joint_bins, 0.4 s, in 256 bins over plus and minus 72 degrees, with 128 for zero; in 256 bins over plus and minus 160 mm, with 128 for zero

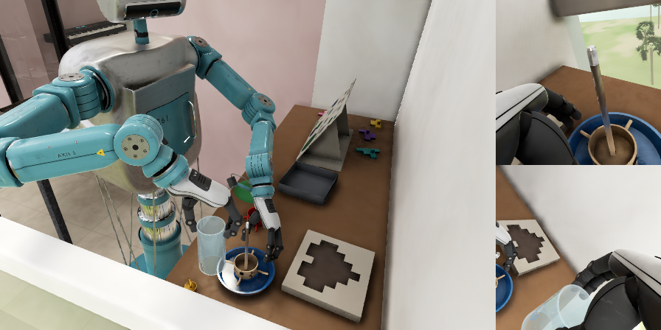R joints 94 74 -79 109 85 -64 14, 495 -331 308, 0 0 -100, 92 39 0, 49, tips 15 15 124, 24 78 125, 6 79 125. L joints 65 3 -84 70 43 -43 64, 507 -143 84, -15 -40 -91, -93 36 0, 82, tips 15 2 124, 21 -95 126, 4 -95 126. Torso joints 351. Base. Camera 767 -711 757, -38 74 -55, 88 47 3

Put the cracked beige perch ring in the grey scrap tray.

128 128 128 128 128 128 128 90 128 128 128 128 128 128 128 128 128 124 119 127 118 123 131 130 216 128 128 128 128 128 128 128 128 128 128 128 128 128
